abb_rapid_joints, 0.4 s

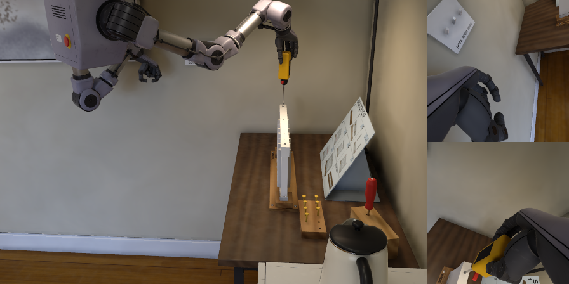R joints 59 -2 63 17 -89 -26, 721 -198 432, 0 0 -100, 85 53 0, 35, tips 14 22 124, 23 72 125, 5 73 126, -13 74 121, -32 67 109. L joints -3 2 139 0 -106 0, 370 286 306, -12 5 -99, -99 0 12, 9, tips 15 -29 108, 22 -63 109, 5 -43 74, -11 -40 66, -27 -37 60. Torso joints 673. Base. Camera -623 -1579 853, 54 75 -37, 80 -59 -3
T_ROB_R: MoveAbsJ [59.3,-1.8,62.7,16.8,-89.0,-25.8], vmax, fine, tool0;
T_ROB_R: g_MoveTo 35.3;
T_ROB_R: Set_thumb [13.9,22.3,124.1];
T_ROB_R: Set_index [22.7,72.2,125.4];
T_ROB_R: Set_middle [5.0,72.9,125.6];
T_ROB_R: Set_ring [-13.2,73.7,121.3];
T_ROB_R: Set_little [-32.2,66.6,109.0];
T_ROB_L: MoveAbsJ [-2.7,2.4,138.6,-0.3,-106.0,-0.5], vmax, fine, tool0;
T_ROB_L: g_MoveTo 8.9;
T_ROB_L: Set_thumb [15.4,-29.3,107.8];
T_ROB_L: Set_index [22.4,-63.1,109.3];
T_ROB_L: Set_middle [5.0,-43.3,73.8];
T_ROB_L: Set_ring [-11.3,-40.1,66.0];
T_ROB_L: Set_little [-27.0,-37.4,59.5];
Set_torso [672.8];
Set_base [0.0,0.0,0.0];

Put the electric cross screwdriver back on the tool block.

T_ROB_R: MoveAbsJ [60.0,-1.9,62.9,16.7,-89.8,-25.6], vmax, fine, tool0;
T_ROB_R: g_MoveTo 19.9;
T_ROB_R: Set_thumb [20.6,69.3,102.1];
T_ROB_R: Set_index [20.7,45.2,116.4];
T_ROB_R: Set_middle [5.0,55.7,119.4];
T_ROB_R: Set_ring [-14.2,66.7,120.2];
T_ROB_R: Set_little [-32.6,66.4,109.0];
T_ROB_L: MoveAbsJ [-2.7,2.3,138.5,-0.3,-105.9,-0.5], vmax, fine, tool0;
T_ROB_L: g_MoveTo 9.1;
T_ROB_L: Set_index [22.3,-63.2,109.3];
T_ROB_L: Set_middle [5.0,-43.5,73.1];
T_ROB_L: Set_ring [-11.4,-40.1,65.3];
T_ROB_L: Set_little [-27.3,-37.3,58.9];
